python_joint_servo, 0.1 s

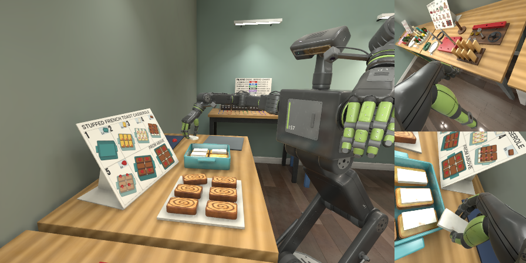R joints 99 95 -95 109 94 -57 -6, 415 -438 964, 0 -1 -100, 94 33 -1, 34, tips 15 23 125, 24 72 125, 6 71 126, -10 40 64, -21 39 58. L joints 107 82 -62 128 83 -109 63, 351 369 1140, 1 0 -100, -91 -42 -1, 96, tips 15 12 123, 21 -106 124, 4 -106 125, -13 -107 122, -28 -104 102. Torso joints 386. Base. Camera 760 621 1247, -33 -92 -23, -94 34 0
right.servo_j([1.727, 1.655, -1.663, 1.903, 1.633, -0.998, -0.105])
right.gripper.move(0.034)
right.move_thumb(0.015, 0.023, 0.125)
right.move_index(0.024, 0.072, 0.125)
right.move_middle(0.006, 0.071, 0.126)
right.move_ring(-0.010, 0.040, 0.064)
right.move_little(-0.021, 0.039, 0.058)
left.servo_j([1.860, 1.435, -1.087, 2.228, 1.449, -1.901, 1.098])
left.gripper.move(0.096)
left.move_thumb(0.015, 0.012, 0.123)
left.move_index(0.021, -0.106, 0.124)
left.move_middle(0.004, -0.106, 0.125)
left.move_ring(-0.013, -0.107, 0.122)
left.move_little(-0.028, -0.104, 0.102)
torso.move(0.386)
base.move(0.000, 0.000, 0.000)

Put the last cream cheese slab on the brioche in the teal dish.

right.servo_j([1.768, 1.667, -1.683, 2.026, 1.778, -1.047, -0.312])
right.gripper.move(0.032)
right.move_thumb(0.015, 0.024, 0.124)
right.move_middle(0.006, 0.070, 0.125)
right.move_ring(-0.010, 0.041, 0.064)
right.move_little(-0.022, 0.039, 0.058)
left.servo_j([1.862, 1.432, -1.085, 2.225, 1.451, -1.905, 1.097])
torso.move(0.385)
